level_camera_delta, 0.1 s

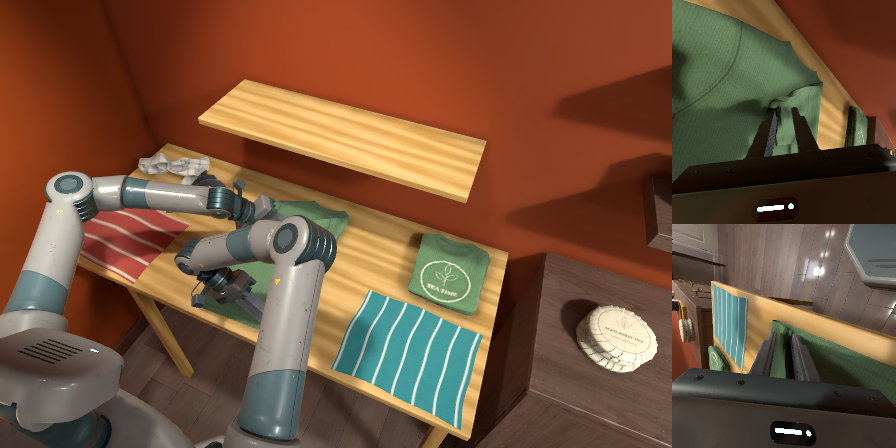R -148 952 527, 66 70 -26, -66 71 25, 28. L -120 947 844, 67 69 27, 70 -71 7, 28. Base. Camera 983, 1 74 67, 100 -2 0

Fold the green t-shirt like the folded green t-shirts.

R493491503502500502500 L489492499501500501500 B500500500
